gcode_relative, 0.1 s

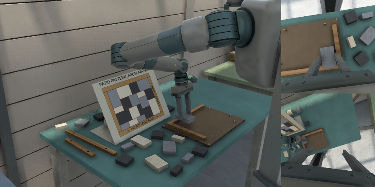R 499 -158 1358, 0 0 -100, 0 -100 0, 128. L 422 150 951, -18 -9 -98, -45 89 0, 57. Base. Camera -786 847 1628, 87 -32 -38, -35 -94 1

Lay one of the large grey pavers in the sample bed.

T2 G91 G1 X0.0 Y0.0 Z0.0 A0.0 B0.0 C0.0 S46.8
